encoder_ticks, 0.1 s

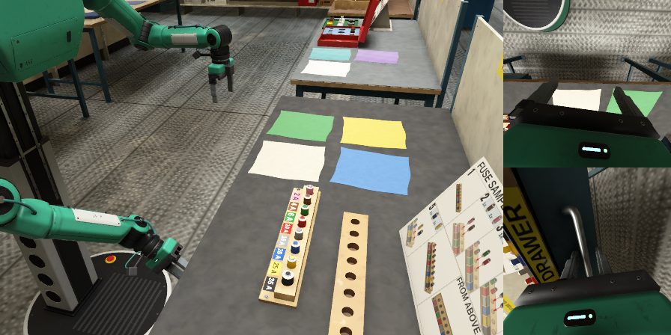R joints 24 22 -87 65 -35 -47 22, 518 -144 714, 76 0 -65, -65 0 -76, 33. L joints -4 52 -3 112 52 -97 10, 428 458 1022, 1 0 -100, 16 99 0, 110. Torso joints 886. Base. Camera 909 -811 1555, -24 81 -54, 96 27 -3
2320,2299,1063,2789,1655,1511,2296,33,1998,2637,2015,3325,2635,946,2162,110,886,0,0,2048

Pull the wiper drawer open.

2320,2300,1063,2790,1657,1510,2294,0,1998,2637,2015,3325,2635,946,2161,110,886,0,0,2048
